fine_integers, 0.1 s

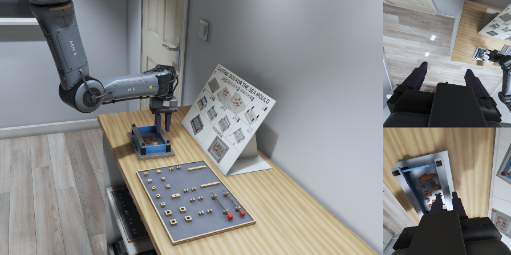R 414 -40 70, 0 -1 -100, 100 -8 0, 26. L 440 374 555, 0 0 -100, 0 -100 0, 94. Base. Camera -6 -1152 665, 39 81 -44, 91 -40 8
41443,-3958,6966,22999,21290,-42,2599,44020,37403,55480,31415,-2,9,9400,0,0,0

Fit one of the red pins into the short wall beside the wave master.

41631,-5667,8266,24083,20058,-49,2599,44020,37387,55445,31414,-1,6,9400,1,0,0
